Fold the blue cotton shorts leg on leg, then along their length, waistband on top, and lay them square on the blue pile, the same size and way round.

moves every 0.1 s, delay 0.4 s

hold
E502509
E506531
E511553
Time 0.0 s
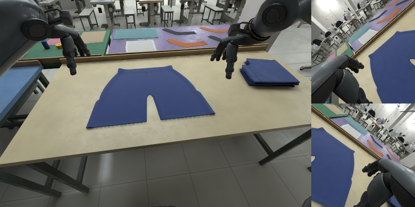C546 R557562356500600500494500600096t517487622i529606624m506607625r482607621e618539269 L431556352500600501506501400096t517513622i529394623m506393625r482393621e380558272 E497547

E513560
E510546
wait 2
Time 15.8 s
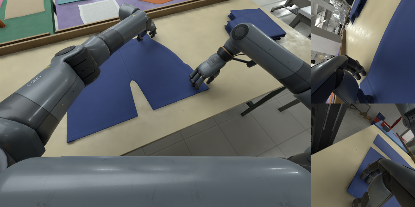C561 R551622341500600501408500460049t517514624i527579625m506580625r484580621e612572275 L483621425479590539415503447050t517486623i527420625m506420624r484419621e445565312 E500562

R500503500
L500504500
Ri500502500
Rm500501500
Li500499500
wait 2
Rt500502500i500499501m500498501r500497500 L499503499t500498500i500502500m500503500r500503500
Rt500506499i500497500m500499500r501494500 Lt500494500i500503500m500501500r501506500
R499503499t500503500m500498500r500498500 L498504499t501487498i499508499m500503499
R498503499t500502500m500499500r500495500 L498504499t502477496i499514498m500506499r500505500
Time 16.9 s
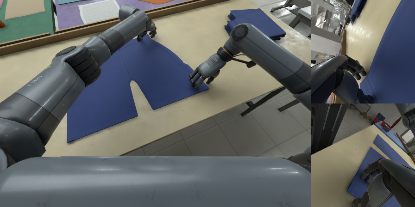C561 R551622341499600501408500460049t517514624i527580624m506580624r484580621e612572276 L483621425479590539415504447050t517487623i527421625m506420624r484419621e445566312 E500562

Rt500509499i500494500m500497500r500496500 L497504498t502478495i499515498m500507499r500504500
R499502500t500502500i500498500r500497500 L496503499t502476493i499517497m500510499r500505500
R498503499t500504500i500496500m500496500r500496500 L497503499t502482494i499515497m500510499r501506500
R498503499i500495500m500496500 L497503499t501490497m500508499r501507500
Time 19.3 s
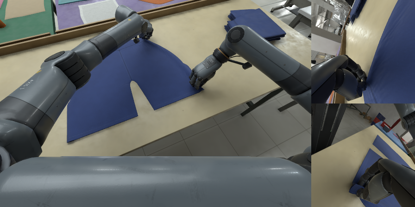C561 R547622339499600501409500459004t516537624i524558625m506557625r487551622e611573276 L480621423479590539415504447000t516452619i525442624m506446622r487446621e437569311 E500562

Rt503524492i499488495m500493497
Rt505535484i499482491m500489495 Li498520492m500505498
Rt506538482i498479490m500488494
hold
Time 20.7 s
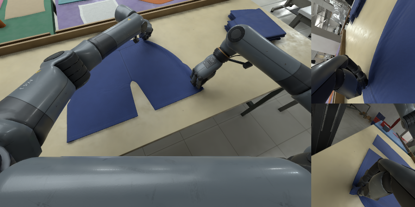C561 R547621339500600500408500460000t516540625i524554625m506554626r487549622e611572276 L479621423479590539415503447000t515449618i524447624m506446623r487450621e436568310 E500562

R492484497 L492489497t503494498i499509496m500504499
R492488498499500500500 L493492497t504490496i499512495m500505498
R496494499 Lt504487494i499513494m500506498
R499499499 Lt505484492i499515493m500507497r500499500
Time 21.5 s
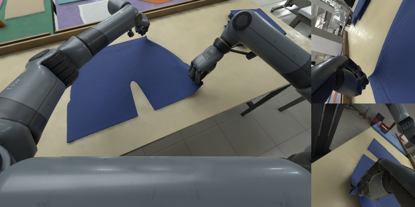C561 R543610338500600499408500460000t516540625i524554625m506554626r487548621e611569278 L476613421480590539415503448000t515449619i524447624m506446624r487450621e429567310 E500562

R498500496 L495500495t500510502i500499501m500499501 B504500496
R497500493500499500500 L495500492500499500500t500510502m500498501 B507500492
R497500491 L495501489i500499501 B510500489
R496500490500499500500 L493501487500499500500 B512500487
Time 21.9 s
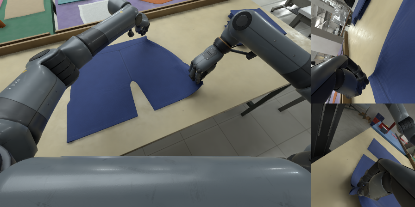C561 R543610338500600499408500460000t516540625i524554625m506554626r487548621e611569278 L476613421480590539414503448000t515450619i524446624m506446624r487449621e429567310 E500562

R494500489500498500500 L490500486500498500500t500508502 B513500486
R493500490500498500500 L487500485t500504502i500502500m500504500 B513500485
R492500491500498500500 L485500485500498500500 B513500486
R492500492500498500500 L485500487500498500500t501500501i500503499 B511500488
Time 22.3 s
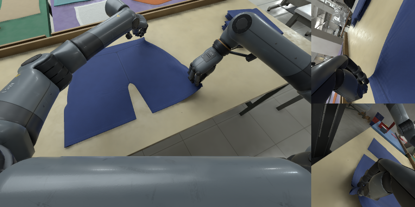C561 R541610335500600499409500459000t516540625i524554625m506554626r487548621e612569276 L473613417479590539415503447000t515459621i524445626m506444625r487449621e423569307 E500562

R491500494500498500500 L486500490499498500500t501498501 B508500492
R492500497500498500500 L487500492499498500500 B505500495
R494499499500498500500 L488500495500498500500t500497500
R495499501 L491499498t501495500i500501500m500501500
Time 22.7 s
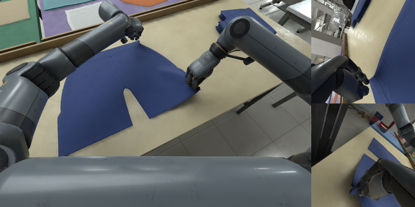C561 R538610330500600500410500457000t515540624i524554625m506554626r487548621e612570275 L467613411478590539417504445000t515464623i524446626m506447625r487449621e414572302 E500562

R496500501500499500500 L494499498500499500500t502489496i499507497m500504498
R497500501 L496500499t503479491i499514494m500507496
Lt503478490i499514494m500507496
Lt502487495i499509496m500504498
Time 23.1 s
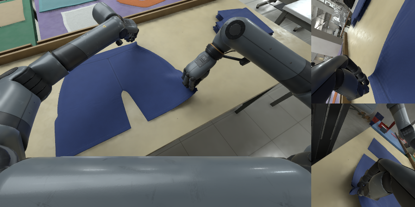C561 R535610329501600499411500454000t516540625i524554625m506554626r487548621e611570277 L462613408477590538418503442000t516461623i524448625m506448625r487449621e409572300 E500562

Lt501496499i500504499m500501500
Lt501501500i500501500m500500501
hold
Li500501499
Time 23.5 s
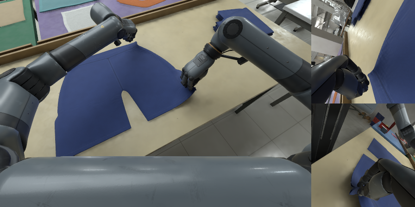C561 R534610330501600499412500453000t516540624i524554625m506554626r487548621e610571278 L460613408477590537419503442000t516457622i524449625m506450624r487449621e408572299 E500562

Lt500499499m500500499
L500499500498500499500t500501500i500498500m500497500r500497500
L500498501497500498500t500503500i500496500m500496500r500496500
L501497501496500497500t500509501i501487502m500490501r499493499
L501497501495499496500t500504500i501494500m500495500r500495500
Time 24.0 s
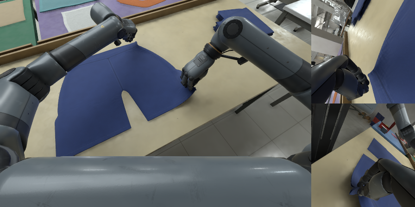C561 R534610330501600499411500453000t516540624i524554625m506554626r487548621e610571278 L460613408477590537419503442000t516460623i524449625m506450625r487449621e408572299 E500562

L501497502494499495500t500508501i501492500m500491500r499492500
L501498503493500495500t500502500i500499499m500497500r500496501
L501499503493500495500t501507501i501494500m500492500r499492500
L501500502493500495500t501502500i500498500m500497500r500497500
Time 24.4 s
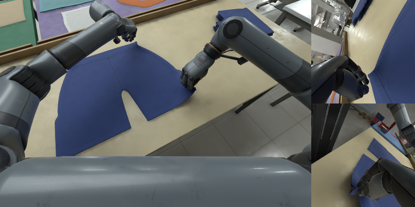C561 R534610330501600499411500453000t516540625i524554625m506554626r487548621e610571278 L461612408479592534419503442002t516463623i524444625m506445625r487445621e409571300 E500562

L501501502493499495500t501507500i501493500m500493500r499493500
L501501502493499495500t500502500i500499500m500498500r500498500
L502502502494500495500t500507500i501494500m500494500r499494500
L501503502495500496500t500510500i501490500m500490500r499490500
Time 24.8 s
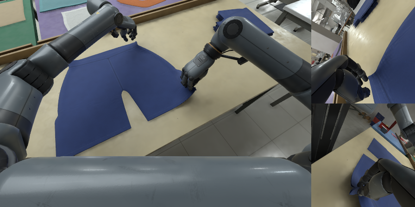C561 R534610330501600499411500453000t516540624i524554625m506554626r487548621e610571278 L461612409486596524419503441015t516469623i525437625m506438625r486437621e412569303 E500562

L502503502496500497500t500515500i501485500m500485500r499488500
L501502501497500498500t500514500i501486500m500486500r499488500
L501501500498500498500r499491500
hold
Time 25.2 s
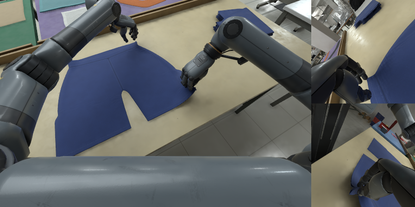C561 R534610330501600499411500453000t516540625i524554625m506554626r487548621e610571278 L462613409494599514420504440026t517474624i525432625m506432625r486432621e416568305 E500562

hold
hold
hold
L500503500
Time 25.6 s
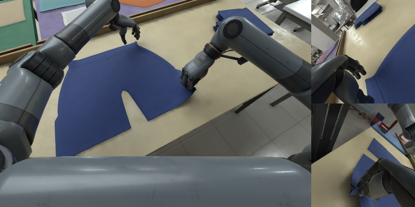C561 R534610330501600499411500453000t516540625i524554625m506554626r487548621e610571278 L463614409498600509420504440057t517490624i527416625m506416625r484418621e419567307 E500562

L501507499500499501500
L501510498
L502511497
L502510497
L502508498
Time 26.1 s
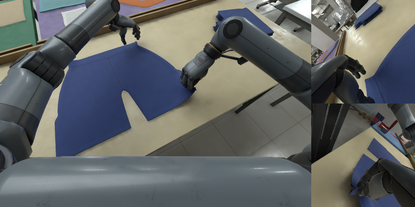C561 R534610330501600499411500453000t516540624i524554625m506554626r487548621e610571278 L463615410498600509420504440060t517491624i527415625m506415625r484415621e419567307 E500562

L501505499
hold
hold
hold
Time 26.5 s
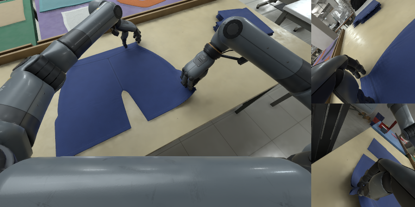C561 R534610330501600499411500453000t516540624i524554625m506554626r487548621e610571278 L464619408497600509421503439060t517491624i527415625m506415625r484415621e419569306 E500562

L500500500
L500501500
L500502500
L500503500
L500504500
L500504500
L500504500
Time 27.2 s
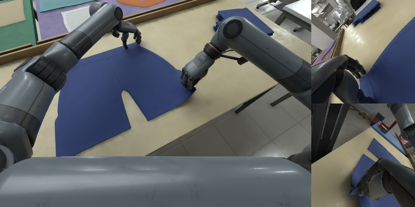C561 R534610330501600499411500453000t516540624i524554625m506554626r487548621e610571278 L464620408497600509421503439060t517491624i527415625m506415625r484415621e420570306 E500562

hold
L499504500
hold
Lt501498500
